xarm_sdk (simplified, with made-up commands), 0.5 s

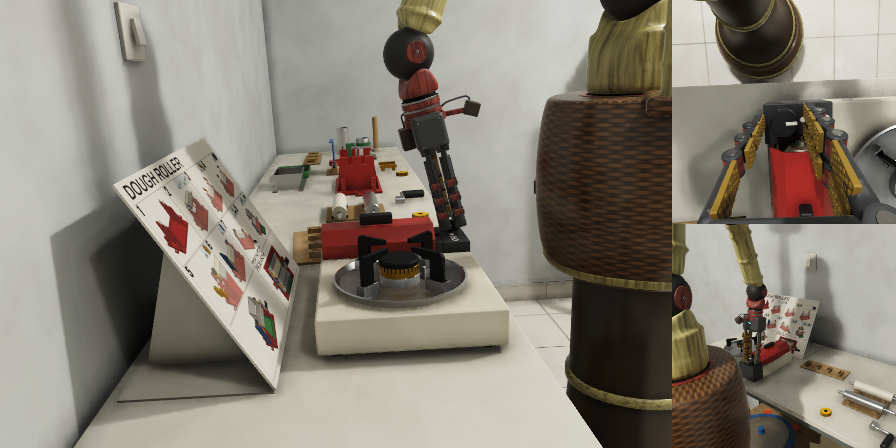R 312 307 110, -19 -9 -98, -42 91 0, 48. Base. Camera 58 1249 371, 43 -86 -27, -90 -43 -7
arm.set_servo_cartesian([312.2, 307.4, 110.1, -179.7, -12.3, -154.9])
arm.set_gripper_position(307)
base.move(0.0, 0.0, 0.0)

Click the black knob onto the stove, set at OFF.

arm.set_servo_cartesian([315.6, 309.7, 194.6, -179.7, -12.4, -154.9])
base.move(0.1, 0.0, 0.0)
